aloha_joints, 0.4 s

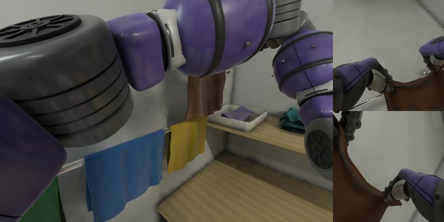R joints 119 16 -9 44 51 -52 -37, 756 -217 1471, 82 20 -53, 44 37 82, 0, tips 15 39 127, 25 50 126, 9 52 128, -10 43 56. L joints 145 -15 -85 50 22 -91 85, 629 -95 1472, 82 20 -53, -44 -37 -82, 0, tips 14 -38 126, 24 -52 126, 4 -50 126, -10 -43 56. Torso joints 461. Base. Head 0 15. Camera 165 1 1397, 97 0 -26, 0 -100 0
[2.532, -0.255, -1.479, 0.869, 0.392, -1.596, 1.492, 0.00, 0.014, -0.038, 0.126, 0.024, -0.052, 0.126, 0.004, -0.050, 0.126, -0.010, -0.043, 0.056, 2.078, 0.280, -0.166, 0.766, 0.893, -0.916, -0.639, 0.00, 0.015, 0.039, 0.127, 0.025, 0.050, 0.126, 0.009, 0.052, 0.128, -0.010, 0.043, 0.056, 0.461, 0.000, 0.000, 0.000, 0.001, 0.262]

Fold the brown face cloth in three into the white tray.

[2.532, -0.257, -1.480, 0.869, 0.392, -1.597, 1.492, 0.00, 0.017, -0.062, 0.117, 0.021, -0.043, 0.122, 0.005, -0.040, 0.121, -0.010, -0.042, 0.056, 2.077, 0.280, -0.166, 0.767, 0.893, -0.916, -0.639, 0.00, 0.017, 0.065, 0.117, 0.021, 0.039, 0.122, 0.005, 0.038, 0.121, -0.010, 0.042, 0.056, 0.461, 0.101, -0.065, -0.032, 0.001, 0.264]
